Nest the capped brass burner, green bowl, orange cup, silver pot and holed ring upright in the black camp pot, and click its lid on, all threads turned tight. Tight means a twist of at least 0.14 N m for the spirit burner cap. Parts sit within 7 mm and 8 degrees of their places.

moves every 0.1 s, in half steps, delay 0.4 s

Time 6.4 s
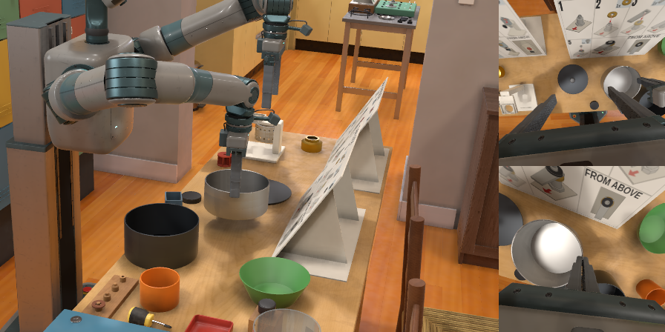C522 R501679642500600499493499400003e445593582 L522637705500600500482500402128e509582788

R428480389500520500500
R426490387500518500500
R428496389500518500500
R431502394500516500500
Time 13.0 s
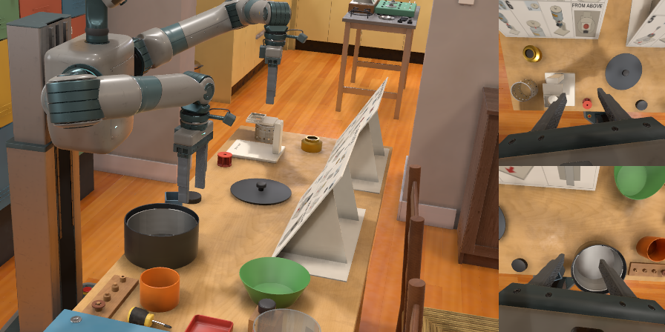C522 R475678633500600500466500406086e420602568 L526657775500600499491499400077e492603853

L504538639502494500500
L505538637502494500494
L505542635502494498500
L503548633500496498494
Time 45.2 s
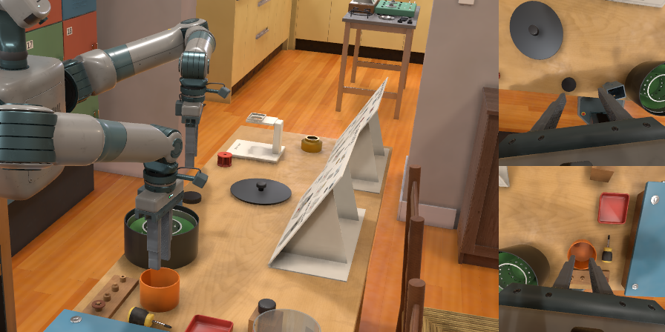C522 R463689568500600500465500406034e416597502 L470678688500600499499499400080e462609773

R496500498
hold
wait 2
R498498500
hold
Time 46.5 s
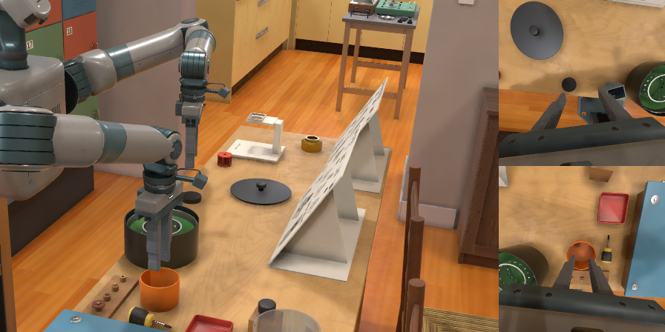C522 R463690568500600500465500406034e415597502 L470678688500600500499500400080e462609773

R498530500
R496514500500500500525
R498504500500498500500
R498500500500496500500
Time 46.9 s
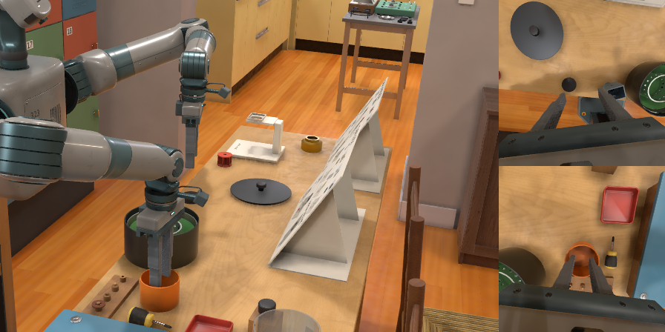C522 R464700568500600500465500406034e419602502 L470678688500600500499500400080e462609773

hold
hold
hold
R498478500
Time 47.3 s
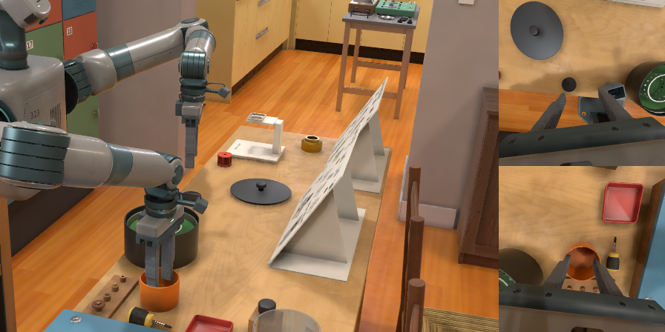C522 R463703568500600500466500406056e420604502 L470678688500600500499500400080e462609773

R498450500
R498412502e480454502
R497384508e475440506
R496372524e484430519
R494376548e499430532
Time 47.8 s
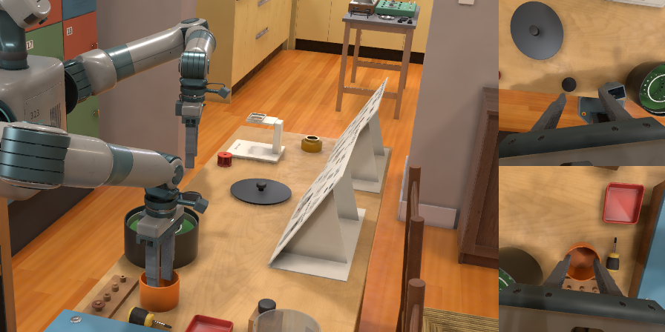C522 R463703568500600500467500406056e419604502 L470678688500600500499500400080e462609773

R490400579e526432552
R485424607e548438572
R484452627e567446588
R483472639e576454600
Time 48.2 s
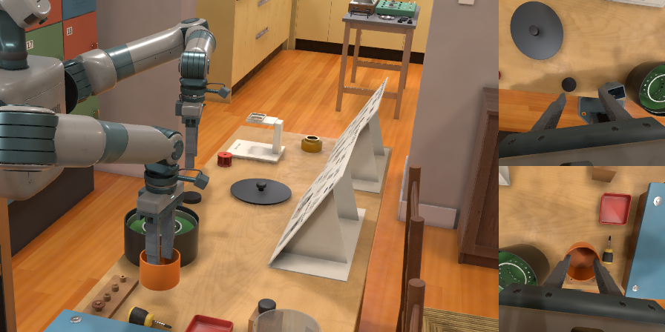C522 R463687569500600501467501406056e416596502 L470678688500600500499500400080e462609773

R483486643e580460609
R480494645e579466617
R481498643e575472620
R481502637e567478620
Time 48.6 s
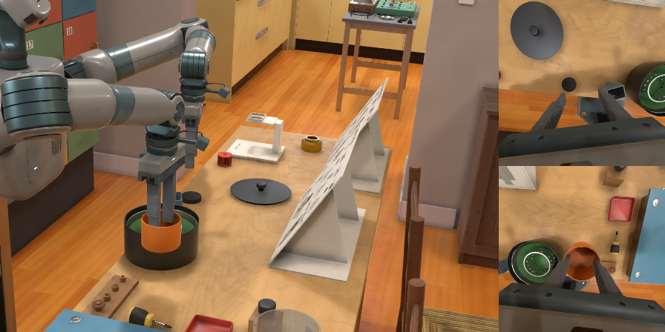C522 R462674583500600500467500406056e421585512 L470678688500600500499500400080e463609773

R483506613e554488601
R488512581e540498575
R492514546e527506542
R496514520e517510519
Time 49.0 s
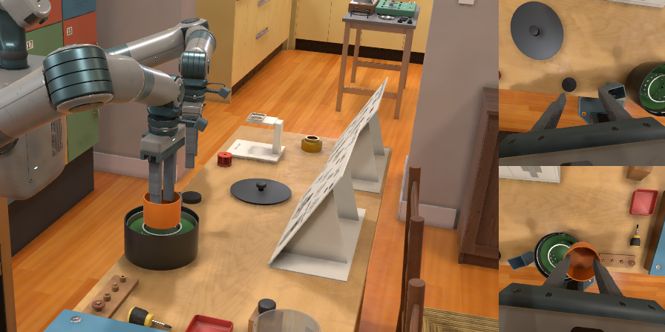C522 R460672606500600499467499406056e433578530 L470678688500600500499500400080e463609773

R498510506e509510507
Re504508498
hold
hold
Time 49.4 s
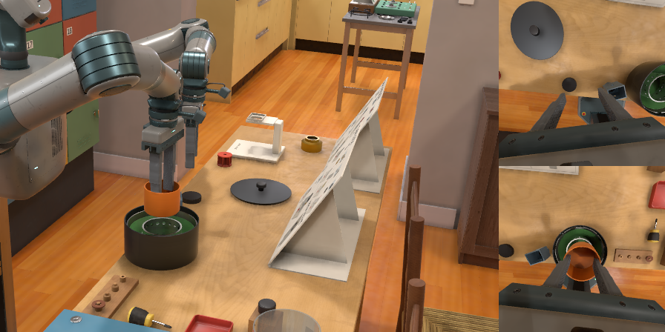C522 R458674622500600499467499406055e441576544 L470678688500600500499500400080e463609773

hold
hold
hold
hold
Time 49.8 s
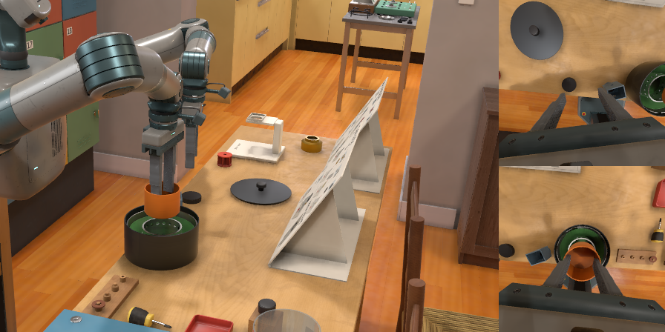C522 R458675623500600500467500406055e442577545 L470678688500600500499500400080e463609773

R496498498
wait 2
R498498498
R498500498
R498508498
R498518498
R498532498498500498500
R498542498
R498552498
R498558498
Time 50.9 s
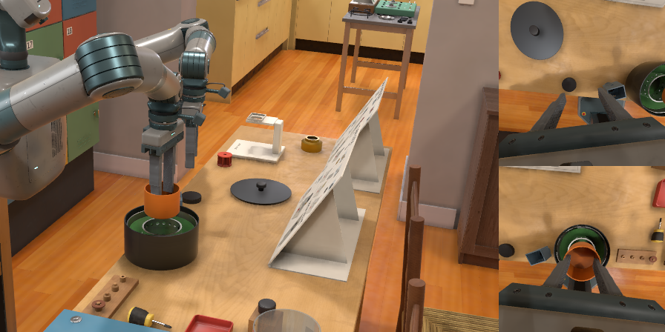C522 R458676622500600500467500406055e442577544 L470678688500600500499500400080e462609773

R498564498
R498566498e525538510
R498564498e523536510
R498560500e523536512
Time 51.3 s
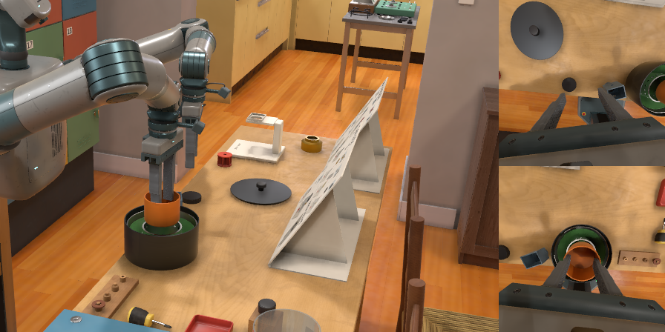C522 R458682622500600499467500406055e444580546 L470678688500600500499500400080e462609773

R498552500e519532508
R498540500
R498524498
hold
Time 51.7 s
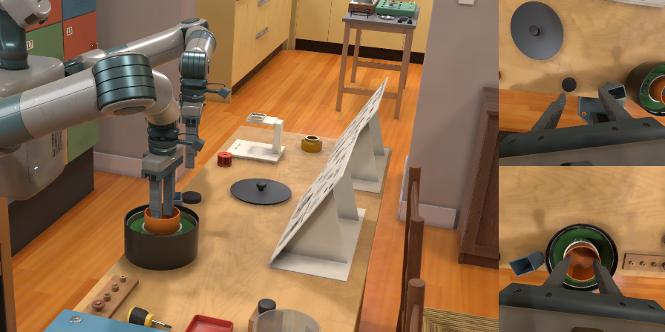C522 R458692622500600499467500406055e448586547 L470678688500600500499500400080e462609773

hold
hold
hold
R498498498500500500490 L497508516
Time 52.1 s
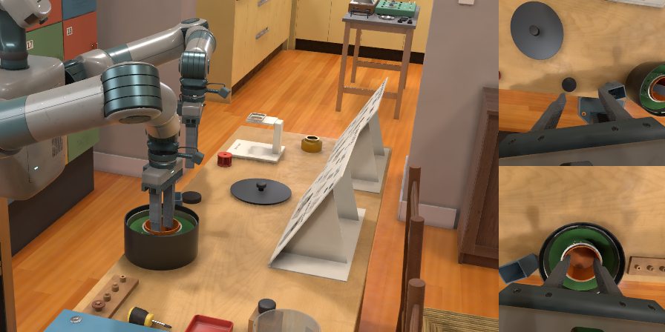C522 R458700622500600499467500406055e451591549 L470678688500600500499500400080e462609773

R498494498500500500490 L497520536
R498476500500500500490 L496546556
R498450500 L495570564
R498414494 L496590556e464556543
R502390480 L495596538e478550528
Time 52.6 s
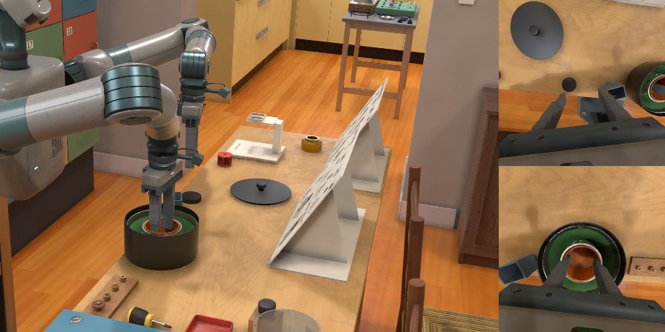C522 R458700622500600500467500406050e451591549 L470679688500600500499500400080e462609773

R508396446 L496572520
R515418413e435470411
R521450381e432496390 L498514502
R525472364e429514382
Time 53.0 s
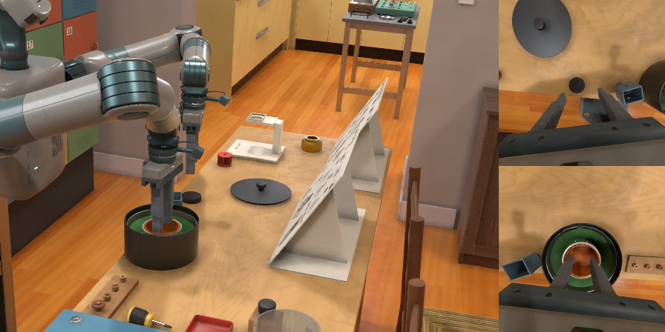C522 R458694622500600499467500406040e449587547 L470688698500600499499499400080e456617781

R528488354e429528382
R528494352e427534388
R528498350e424536396
R528500350e423538404
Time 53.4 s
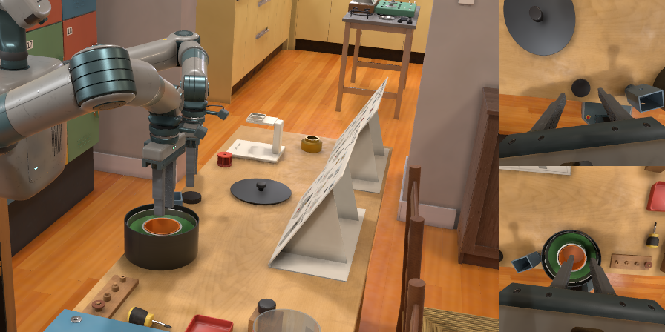C522 R461680611501600500467500406040e439581535 L470697700500600500499500400080e455621783

R528500350500500500500e425540414
R528500350e426536424
R530500350
R530500352
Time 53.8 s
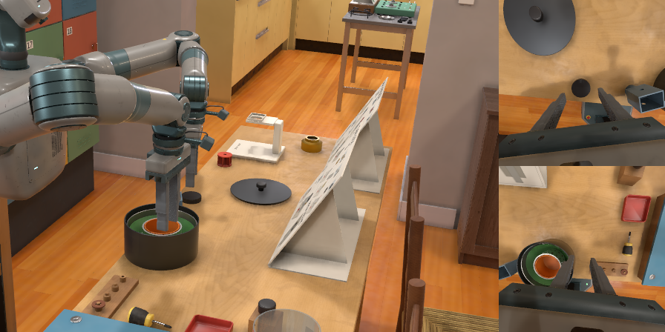C522 R465678588500600500467500406040e426586516 L470698700500600500499500400080e454621784

R528498356
R525500366e451530460
R518498403
hold
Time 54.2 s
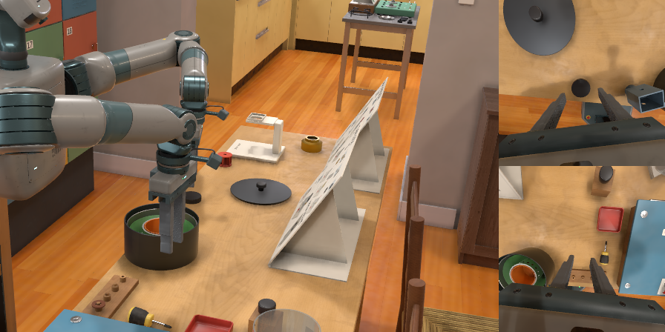C522 R470678565500600501467501405040e414592503 L470698700500600500499500400080e454621784

hold
R500498496
hold
hold
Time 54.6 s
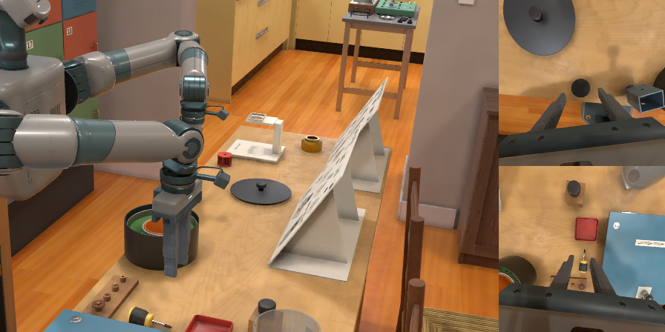C522 R474679543500600501467501406040e405597495 L470698700500600500499500400080e454621783

hold
hold
R498498504 L498498498
hold
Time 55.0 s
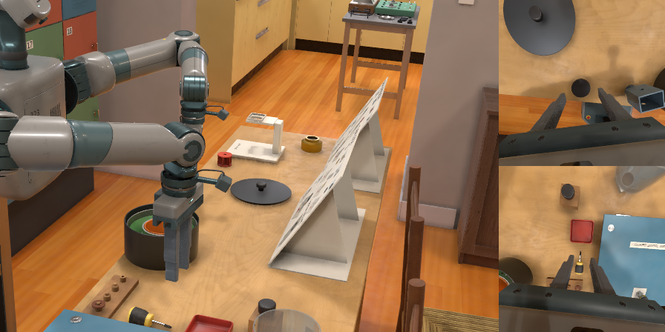C522 R475678541500600500467500406040e404598495 L470698700500600500499500400080e454621783

hold
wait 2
L500514502
L500530502
L500554504
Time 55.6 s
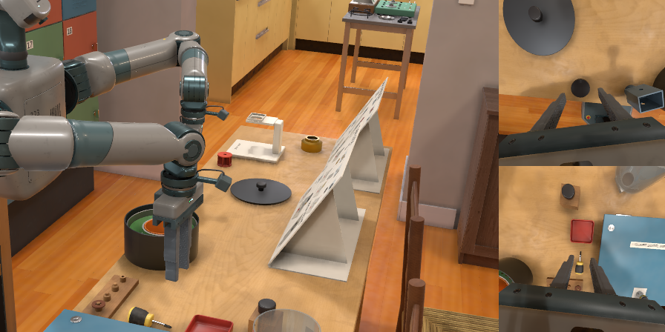C522 R475678541500600500467500406040e404597495 L470698700500600500499500400080e455621783

L500568506
L500566504
L500552504
L498530502
L498514502
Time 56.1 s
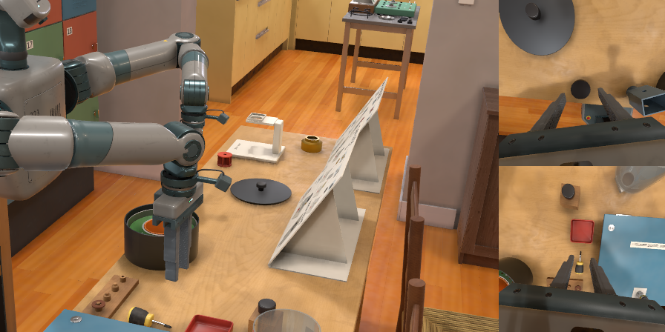C522 R475678541500600500467500406040e404597495 L470701700500600500499500400080e455623783

R498498500 L498504500
hold
hold
L498498500500500500460
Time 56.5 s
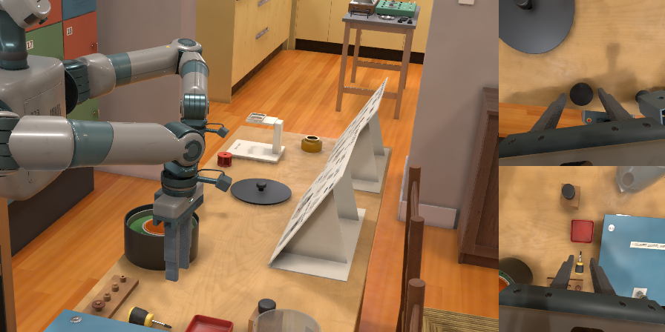C522 R475678541500600500467500406040e404597495 L470711701500600500499500400080e455628783

L498498500500500500460
L498498500502500500460
L498498500500500500490
L498498500500500500490
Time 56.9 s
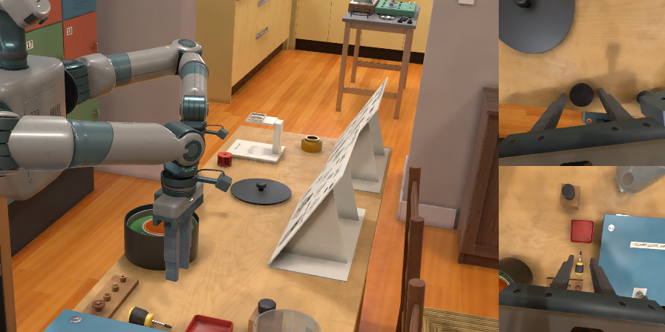C522 R475678541500600500467500406040e404597495 L470712701500600500499500400080e455628783

L498498500500500500490
hold
hold
hold
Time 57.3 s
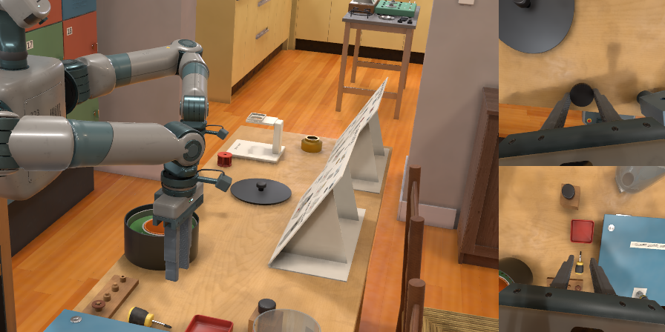C522 R475678541500600500467500406040e404597495 L470712701500600500499500400057e456628783

hold
L500482500500490498500
L500464500500476498500
L498440500500450500500e496470502
L498426500500426500500e496464500
L498420500500408500500e494460504
L498420500500398500500e494464504
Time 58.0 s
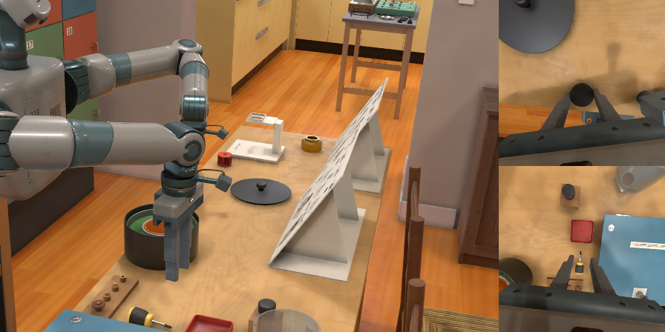C522 R475678541500600500467500406040e404597495 L470711701500600500500500400057e456628783

L498424502500394500500e494466502
L500426506500392500500e492470503
L501430510500390500500e487470507
L503436518500390500500e481474513
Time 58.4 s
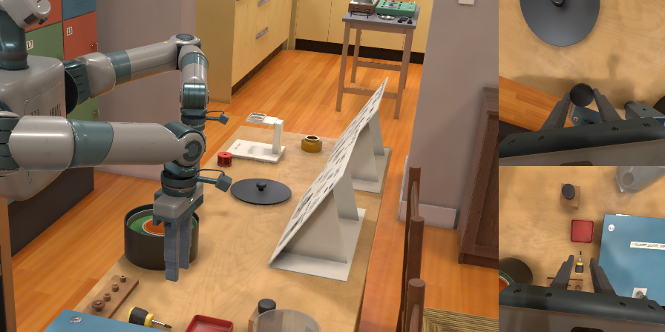C522 R475678541500600500467500406040e404597495 L470701701500600500533500406057e455623783

L506442527498390500500e472480518
L509450537498392500500e466488523
L512458547500392500500e462494529
L516464555500392500500e457498531
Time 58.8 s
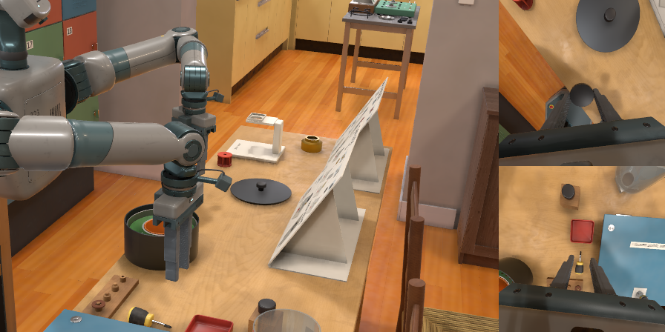C522 R475678541500600500467500406040e404597495 L470689701500600500580500440057e453618784

L519470564500392500500
L522476572500392500500
L524484578500394500500
L522490578500402500500
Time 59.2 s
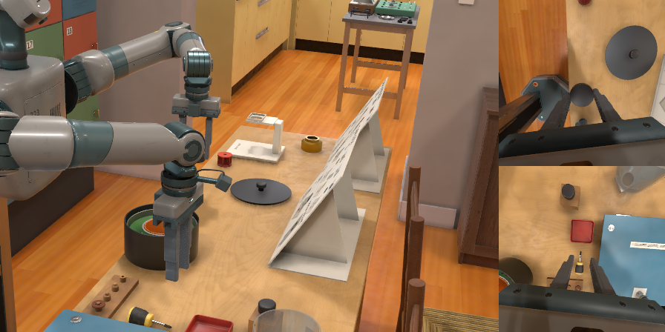C522 R475678541500600500467500406040e404597495 L472681706500600499600500496057e447615788

L515494557502430500500
L507496533
hold
hold
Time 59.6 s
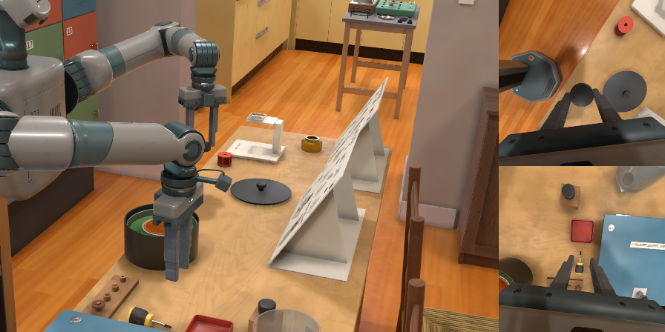C522 R475678541500600500467500406040e404597495 L476677717500600499585500553057e439617794

hold
hold
R498498500 B502503499
B506513495
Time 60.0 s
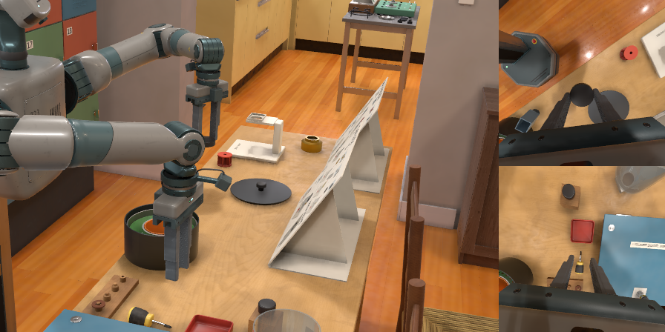C522 R475678541500600500467500406040e404597495 L478677724500600500565500576057e435619797

B513526490
L504502506498500500500 B519539485
B524548482
L502502506 B526554480
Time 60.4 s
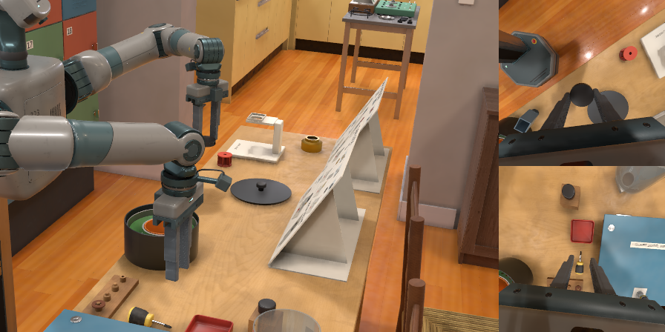C522 R475678541500600500467500406040e404597495 L478676725500600500565500576057e435619797

B527554479
B525550481
B521542484
B515531488
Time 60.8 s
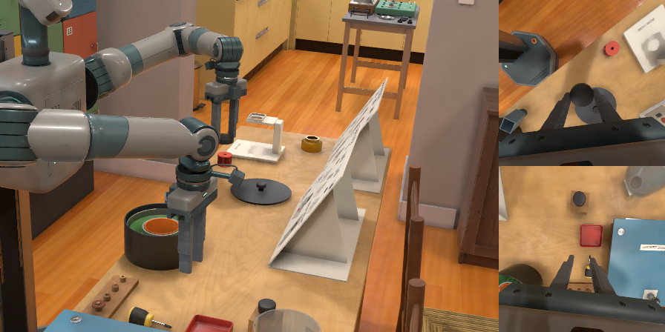C522 R482679551500600500463500407040e409597506 L494677734500600500568500573057e451620807

B508517493
hold
hold
hold
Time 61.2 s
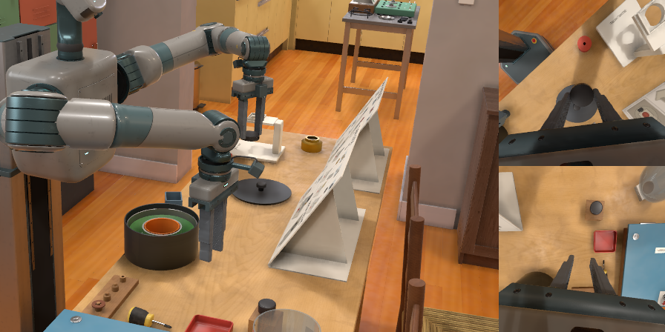C522 R491678562500600500458500409040e415597521 L512677744500600499572501569057e474619819

hold
hold
hold
hold
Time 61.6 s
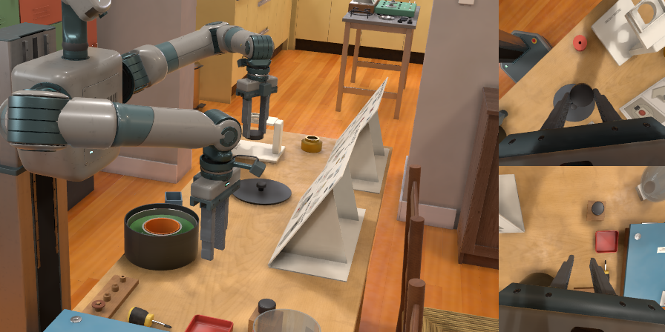C522 R491678562500600500457500410040e416598524 L514676744501600500573500569057e479619822

hold
L516498512500484500500
L539502525500464500500
L569506544500436500500
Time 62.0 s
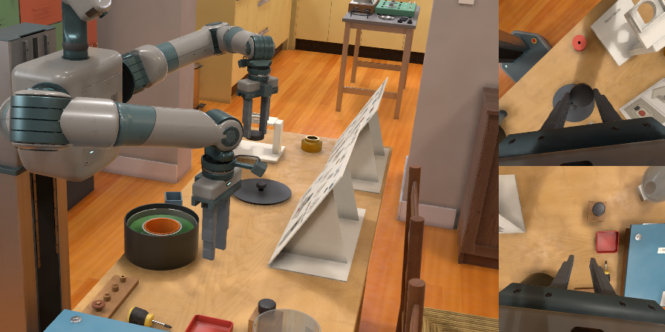C522 R492678563500600500457500410040e417597524 L514677745500600499573500569057e478620822

L592508560500414500500
L604508569500398500500
L608506575502390498500
L604506579502388498500e512498492
